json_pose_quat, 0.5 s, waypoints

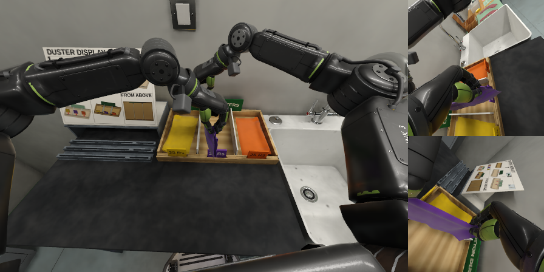R 583 -75 218, 20 -1 -98, 25 97 5, 0, tips 16 38 125, 25 47 125, 3 46 125, -10 43 56, -22 42 51. L 395 -78 215, 4 -1 -100, -14 99 -2, 0, tips 17 -43 125, 22 -58 126, 6 -51 128, -9 -41 58, -21 -40 52. Base. Head -8 47. Camera 103 -12 508, 67 -10 -73, -14 -99 0
{"right": {"position": [0.583, -0.075, 0.218], "rotation": [0.098, 0.130, 0.987, 0.010], "gripper": 0.000, "thumb": [0.016, 0.038, 0.125], "index": [0.025, 0.047, 0.125], "middle": [0.003, 0.046, 0.125], "ring": [-0.010, 0.043, 0.056], "little": [-0.022, 0.042, 0.051]}, "left": {"position": [0.395, -0.078, 0.215], "rotation": [0.018, -0.073, 0.997, -0.007], "gripper": 0.000, "thumb": [0.017, -0.043, 0.125], "index": [0.022, -0.058, 0.126], "middle": [0.006, -0.051, 0.128], "ring": [-0.009, -0.041, 0.058], "little": [-0.021, -0.040, 0.052]}, "base": [0.000, 0.000, 0.000], "head": [-0.140, 0.819]}

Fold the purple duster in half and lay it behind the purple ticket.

{"right": {"position": [0.627, -0.151, 0.216], "rotation": [0.099, 0.180, 0.979, 0.004], "thumb": [0.017, 0.057, 0.118], "index": [0.020, 0.039, 0.121], "middle": [0.005, 0.038, 0.121], "little": [-0.021, 0.042, 0.051]}, "left": {"position": [0.443, -0.133, 0.215], "rotation": [0.020, -0.024, 1.000, -0.007], "thumb": [0.017, -0.061, 0.117], "index": [0.020, -0.051, 0.124], "middle": [0.005, -0.038, 0.121], "ring": [-0.010, -0.041, 0.058], "little": [-0.021, -0.040, 0.053]}}
